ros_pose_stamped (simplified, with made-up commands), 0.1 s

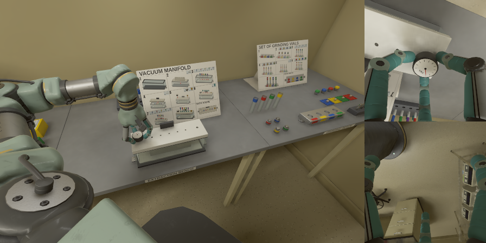R 333 -430 442, 0 0 -100, 14 -99 0, 142, tips 0 -84 145, 73 42 146, -72 42 146. L 342 438 143, 0 0 -100, -98 -18 0, 40, tips 0 28 146, 24 -13 146, -23 -16 146. Base. Head 35 42. Camera 92 48 612, 60 43 -68, 58 -82 0
right_pose: {position: {x: 0.3327, y: -0.4304, z: 0.4416}, orientation: {x: 0.997, y: 0.072, z: 0.002, w: 0.001}}
right_gripper: {position: 0.1421}
right_thumb: {thumb_x: 0.0000, thumb_y: -0.0837, thumb_z: 0.1455}
right_index: {index_x: 0.0730, index_y: 0.0416, index_z: 0.1455}
right_middle: {middle_x: -0.0724, middle_y: 0.0423, middle_z: 0.1458}
left_pose: {position: {x: 0.3418, y: 0.4380, z: 0.1428}, orientation: {x: -0.767, y: 0.641, z: 0.000, w: 0.001}}
left_gripper: {position: 0.0399}
left_thumb: {thumb_x: 0.0000, thumb_y: 0.0283, thumb_z: 0.1459}
left_index: {index_x: 0.0241, index_y: -0.0133, index_z: 0.1462}
left_middle: {middle_x: -0.0233, middle_y: -0.0157, middle_z: 0.1462}
base: {forward: 0.0000, left: 0.0000, turn_left: 0.000}
head: {pan: 0.615, tilt: 0.740}

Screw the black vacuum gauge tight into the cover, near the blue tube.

right_pose: {position: {x: 0.3328, y: -0.4299, z: 0.4417}, orientation: {x: 0.997, y: 0.072, z: 0.002, w: 0.001}}
right_thumb: {thumb_x: 0.0000, thumb_y: -0.0838, thumb_z: 0.1454}
right_index: {index_x: 0.0731, index_y: 0.0416, index_z: 0.1454}
right_middle: {middle_x: -0.0724, middle_y: 0.0415, middle_z: 0.1458}
left_pose: {position: {x: 0.3415, y: 0.4384, z: 0.1426}, orientation: {x: -0.823, y: 0.568, z: 0.001, w: 0.001}}
left_gripper: {position: 0.0457}
left_thumb: {thumb_x: 0.0000, thumb_y: 0.0305, thumb_z: 0.1460}
left_index: {index_x: 0.0265, index_y: -0.0150, index_z: 0.1464}
left_middle: {middle_x: -0.0257, middle_y: -0.0173, middle_z: 0.1464}
base: {forward: -0.0001, left: -0.0002, turn_left: 0.000}
head: {pan: 0.616, tilt: 0.740}
